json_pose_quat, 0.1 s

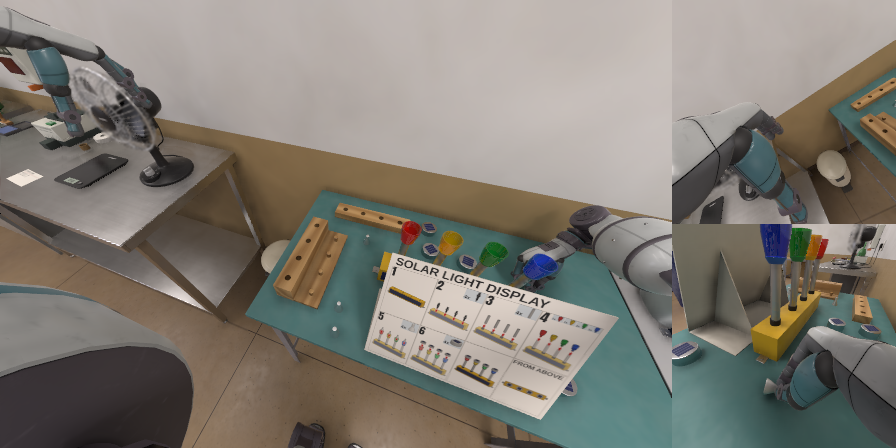R 665 -427 28, -46 -10 -88, -22 97 1, 0, tips 22 46 153, 26 61 154, 9 54 88. L 441 628 498, 0 0 -100, -100 -1 0, 119, tips 21 14 152, 30 -130 154, 6 -130 154. Base. Camera 159 28 691, 62 23 -75, 35 -94 0
{"right": {"position": [0.665, -0.427, 0.028], "rotation": [0.239, 0.111, -0.964, 0.024], "gripper": 0.000, "thumb": [0.022, 0.046, 0.153], "index": [0.026, 0.061, 0.154], "middle": [0.009, 0.054, 0.088]}, "left": {"position": [0.441, 0.628, 0.498], "rotation": [0.000, -0.709, 0.705, -0.001], "gripper": 0.119, "thumb": [0.021, 0.014, 0.152], "index": [0.030, -0.130, 0.154], "middle": [0.006, -0.130, 0.154]}, "base": [0.000, 0.000, 0.000]}

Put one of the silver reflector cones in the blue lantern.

{"right": {"position": [0.664, -0.428, 0.032], "rotation": [0.240, 0.110, -0.964, 0.024], "thumb": [0.022, 0.055, 0.151], "index": [0.026, 0.058, 0.153], "middle": [0.009, 0.054, 0.084]}}
